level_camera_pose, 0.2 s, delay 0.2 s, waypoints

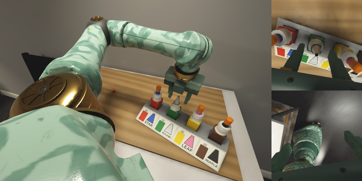R 403 230 -238, -1 100 0, 24 1 -97, 110. L 161 346 346, 10 98 16, 85 1 -53, 50. Base. Head 63 42. Camera 497, 0 67 74, 100 0 0
R601557191499600500524501403110 L540586336510598516585501447050 B500500500 E500500

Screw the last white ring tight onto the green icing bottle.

R601557191500600500525500403110 L529573342509598516585500447050
